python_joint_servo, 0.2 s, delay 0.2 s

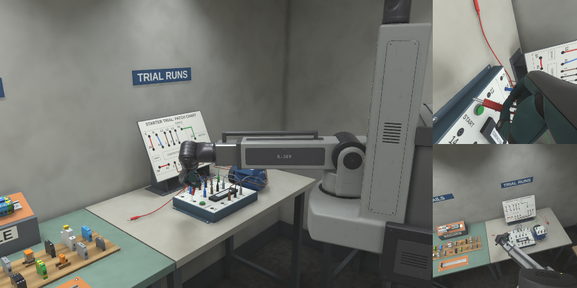R joints -15 88 55 -42 -81 24, 608 16 136, -32 -52 -79, 93 -32 -17, 0, tips 17 40 103, 20 52 103, 7 33 75, -8 30 68, -17 31 61. Torso joints 704. Base. Camera -25 1166 667, 41 -87 -26, -91 -42 -1
arm.servo_j([-0.266, 1.531, 0.055, -0.736, -1.405, 0.411])
arm.gripper.move(0.000)
arm.move_thumb(0.017, 0.040, 0.103)
arm.move_index(0.020, 0.052, 0.103)
arm.move_middle(0.007, 0.033, 0.075)
arm.move_ring(-0.008, 0.030, 0.068)
arm.move_little(-0.017, 0.031, 0.061)
torso.move(0.704)
base.move(0.000, 0.000, 0.000)

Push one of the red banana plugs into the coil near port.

arm.servo_j([-0.245, 1.441, 0.047, -1.006, -1.686, 0.719])
arm.move_thumb(0.018, 0.046, 0.100)
arm.move_index(0.022, 0.045, 0.098)
arm.move_middle(0.007, 0.033, 0.071)
arm.move_ring(-0.008, 0.029, 0.063)
arm.move_little(-0.017, 0.031, 0.058)
